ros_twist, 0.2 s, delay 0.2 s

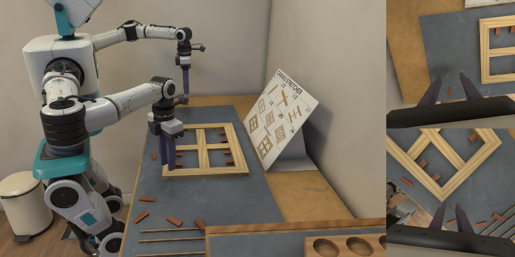R 322 -371 95, 0 0 -100, 36 -93 0, 30. L 540 160 153, 0 0 -100, -23 -97 0, 58. Base. Camera 178 -1150 613, 26 86 -45, 95 -30 -3

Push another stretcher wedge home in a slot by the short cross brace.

right_twist: {linear: {x: -0.153, y: -0.174, z: -0.039}, angular: {x: 0.00, y: 0.03, z: 0.35}}
right_gripper: {position: 0.030}
left_twist: {linear: {x: 0.000, y: 0.000, z: 0.000}, angular: {x: 0.00, y: 0.00, z: 0.00}}
left_gripper: {position: 0.058}
cmd_vel: {linear: {x: 0.000, y: 0.000}, angular: {z: 0.00}}
